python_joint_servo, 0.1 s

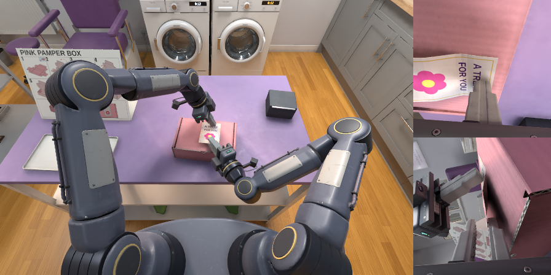R joints 31 75 38 140 -21 -79 29, 436 -19 100, 87 47 -15, -18 2 -98, 14. L joints -7 53 17 78 -10 52 107, 533 -26 93, -5 -42 -91, 99 -12 0, 0. Torso joints 490. Base. Head 0 55. Camera 45 -1 693, 57 0 -82, 0 -100 0
right.servo_j([0.543, 1.315, 0.669, 2.442, -0.367, -1.386, 0.512])
right.gripper.move(0.014)
left.servo_j([-0.117, 0.928, 0.288, 1.367, -0.173, 0.900, 1.862])
left.gripper.move(0.000)
torso.move(0.490)
base.move(0.000, 0.000, 0.000)
head.move(-0.001, 0.960)

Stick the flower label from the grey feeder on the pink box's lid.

right.servo_j([0.542, 1.315, 0.669, 2.447, -0.366, -1.391, 0.510])
left.servo_j([-0.117, 0.933, 0.286, 1.367, -0.176, 0.898, 1.862])
head.move(0.001, 0.958)
